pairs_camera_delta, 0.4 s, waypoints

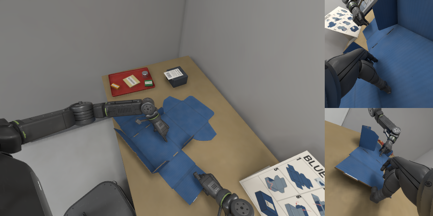R 163 333 646, -20 35 92, -54 -82 20, 33, tips 13 8 91, 13 70 92, 5 36 62, -8 34 56, -18 33 50. L -10 155 800, -1 58 81, -73 -56 39, 55, tips 10 8 104, 10 -82 105, 5 -38 53, -9 -35 48, -18 -35 43. Base. Camera 1571, 2 -58 -81

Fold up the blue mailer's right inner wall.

R: position x=-22 y=-45 z=-17 rotation rx=-0.4 ry=+0.0 rz=-0.1 grip=-6 thumb thumb_x=+1 thumb_y=+5 thumb_z=-2 index index_x=+0 index_y=+0 index_z=+0 middle middle_x=+0 middle_y=+0 middle_z=+0 ring ring_x=+0 ring_y=+0 ring_z=+0 little little_x=+0 little_y=+0 little_z=+0 | L: position x=-4 y=+6 z=+10 rotation rx=+0.1 ry=-0.6 rz=+0.5 grip=-14 thumb thumb_x=+2 thumb_y=-13 thumb_z=+3 index index_x=+2 index_y=+10 index_z=+3 middle middle_x=+0 middle_y=+0 middle_z=+0 ring ring_x=+1 ring_y=+1 ring_z=+1 little little_x=+1 little_y=+1 little_z=+1
